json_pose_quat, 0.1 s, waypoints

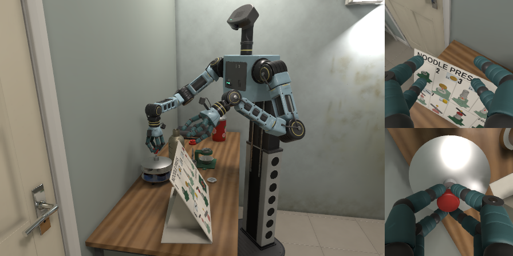R 528 -138 176, 0 0 -100, -56 83 0, 6, tips 19 -12 130, 19 10 130, -19 8 130, -19 -9 130. L 501 282 379, 82 0 -57, 0 -100 0, 67, tips 19 42 131, 19 -42 131, -19 -42 131, -19 42 131. Base. Camera 901 1163 684, -40 -87 -28, -91 42 -1
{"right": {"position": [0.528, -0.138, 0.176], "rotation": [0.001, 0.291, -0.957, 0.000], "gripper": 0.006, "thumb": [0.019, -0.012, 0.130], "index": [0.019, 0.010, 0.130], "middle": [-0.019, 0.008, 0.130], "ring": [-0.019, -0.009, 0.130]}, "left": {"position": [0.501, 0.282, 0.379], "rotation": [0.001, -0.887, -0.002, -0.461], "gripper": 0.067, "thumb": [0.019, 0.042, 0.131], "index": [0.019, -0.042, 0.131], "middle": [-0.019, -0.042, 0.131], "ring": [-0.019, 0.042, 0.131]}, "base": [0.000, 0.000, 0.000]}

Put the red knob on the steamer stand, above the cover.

{"right": {"position": [0.527, -0.137, 0.163], "rotation": [0.000, 0.290, -0.957, 0.000], "gripper": 0.000, "thumb": [0.018, -0.005, 0.127], "index": [0.020, -0.004, 0.124], "middle": [-0.018, 0.001, 0.127], "ring": [-0.018, 0.001, 0.126]}, "left": {"position": [0.501, 0.281, 0.379], "rotation": [0.001, -0.887, 0.001, -0.462], "thumb": [0.019, 0.041, 0.131]}, "base": [0.000, 0.000, 0.001]}
